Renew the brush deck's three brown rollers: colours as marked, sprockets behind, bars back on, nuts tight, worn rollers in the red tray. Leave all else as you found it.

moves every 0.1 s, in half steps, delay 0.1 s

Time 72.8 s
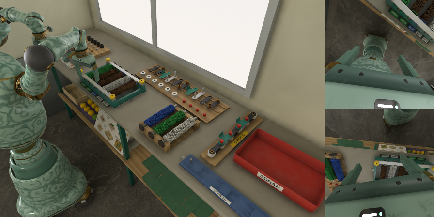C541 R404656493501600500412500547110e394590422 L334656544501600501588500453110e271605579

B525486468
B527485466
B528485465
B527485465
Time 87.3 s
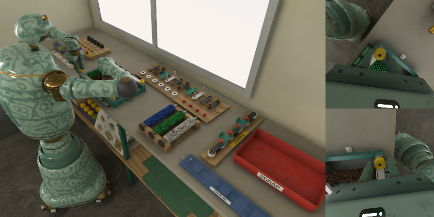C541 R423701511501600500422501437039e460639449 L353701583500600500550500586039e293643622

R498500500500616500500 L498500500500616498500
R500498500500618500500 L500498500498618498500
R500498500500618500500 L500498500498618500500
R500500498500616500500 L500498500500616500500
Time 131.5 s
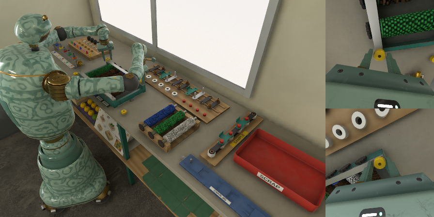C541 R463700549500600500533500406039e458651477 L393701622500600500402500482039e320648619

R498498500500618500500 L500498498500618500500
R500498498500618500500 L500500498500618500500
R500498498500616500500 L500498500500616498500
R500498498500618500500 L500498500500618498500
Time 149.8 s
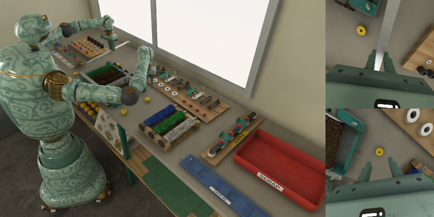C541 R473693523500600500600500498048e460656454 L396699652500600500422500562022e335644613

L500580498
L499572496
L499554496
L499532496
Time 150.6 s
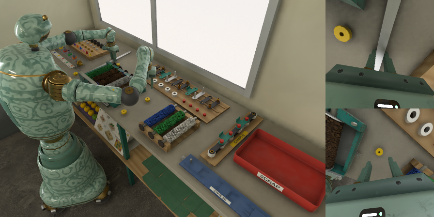C541 R473693523500600500600500498048e460656454 L396719652500600499423500563038e337654611

hold
hold
hold
L500470500
L500440502
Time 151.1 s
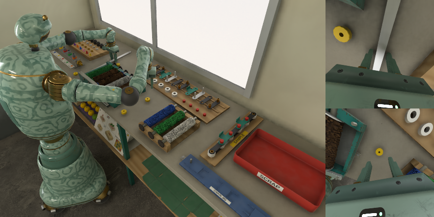C541 R473693523500600500600500498048e460656454 L396719652500600500423500564038e337653612

L498416500
L499404496
L498400486500494502500
L495412470500486502500
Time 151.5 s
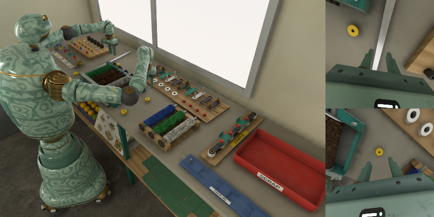C541 R473693523500600500600500498048e460656454 L396700652500600500422500563038e334641613

L490442441500474500500e453472520
L486476411498462500500e445498525
L483496397498458500500e447506521
L485504395498456500500e460510515
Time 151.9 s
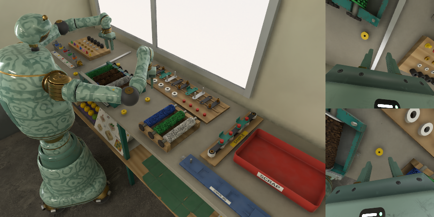C541 R473693523500600500600501498048e460656454 L394689637500600501410500544038e323638618

L485506393498456500500e473516510
L483508395498456502500e485520507
L485506397498456502500
L485506395498456500500
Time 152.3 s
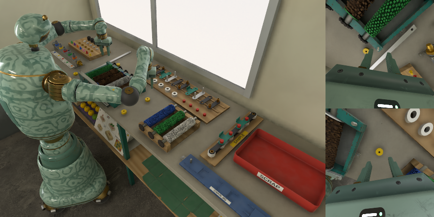C541 R473693523499600500600501498048e460656454 L391690615500600501401500513038e319642619

L485506393498456500500
L485508395498456500500
L485508395498456500500
L485506395498456500500
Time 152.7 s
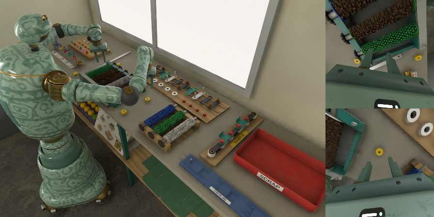C541 R473693523500600500600500498048e460656454 L388692592500600501402501479038e322647618

L485506393498456502500
L485506395498456502500
L485506397498456500500
L486506401498460500500
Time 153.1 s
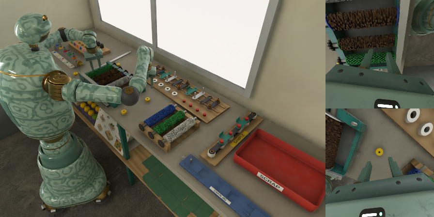C541 R473693523500600500600500498048e460656454 L385693569500600501415500448038e332652614

L489504419498468500500
L491502443498476500500
L495500468498486500500
hold
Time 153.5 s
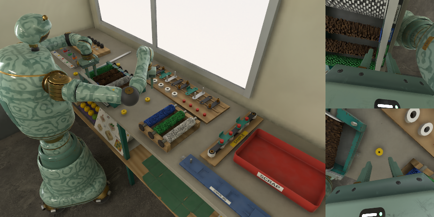C541 R473693523500600500600500498048e460656454 L382694554500600500429500430038e340656609

L500500498500500500500
L498500500
hold
hold
hold
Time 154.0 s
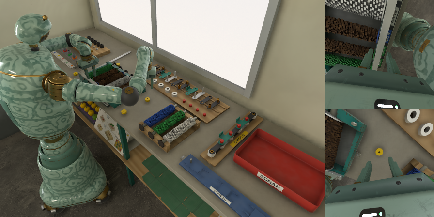C541 R473693523500600500600500498048e460656454 L382694553500600500429500430038e340656609

L498522500
L496544501
L498548498
L498540498
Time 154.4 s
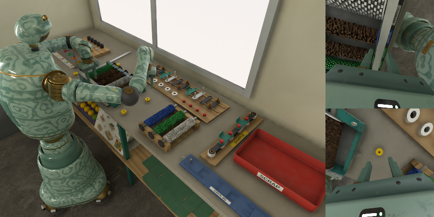C541 R473693523500600500600500498048e460656454 L382702554500600500429500430038e339661609

L500522498
L498508500
hold
hold
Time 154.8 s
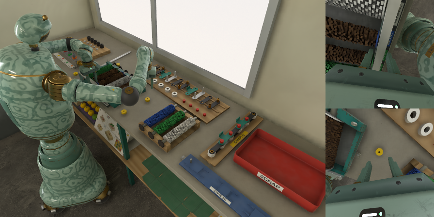C541 R473693523500600500600500498048e460656454 L382705554500600500429500430038e338663609

L500498498500500500462
hold
L500498500
hold
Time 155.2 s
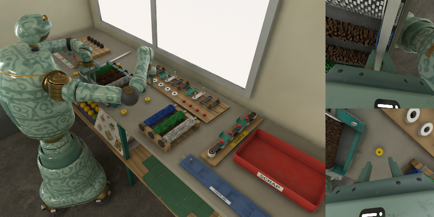C541 R473693523500600500600500498048e460656454 L382705553500600500429500430021e338663609

hold
hold
L500488498
L500476498
L500466498
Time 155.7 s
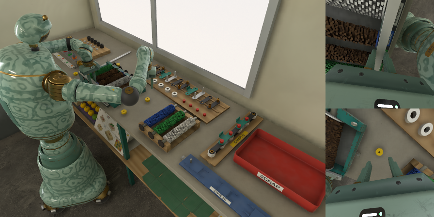C541 R473693523500600500600500498048e460656454 L382703553500600500429500430022e339662609

L500458498500502498500
L502452498
L501454496500500500500
L502470498
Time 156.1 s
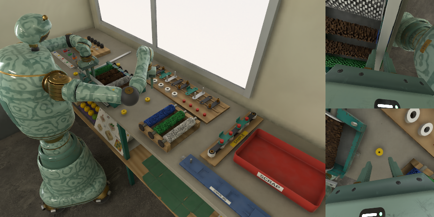C541 R473693523500600500600500498048e460656454 L382693553500600500428500430022e341656609

hold
L498498500
hold
L498498502500502498500
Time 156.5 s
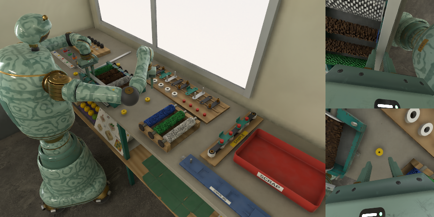C541 R473693523500600500600500498048e460656454 L382692553500600500429500430022e341655609

L498498527500510498500
L499498555500520500500
L499498581500530500500
L500498597500534498500
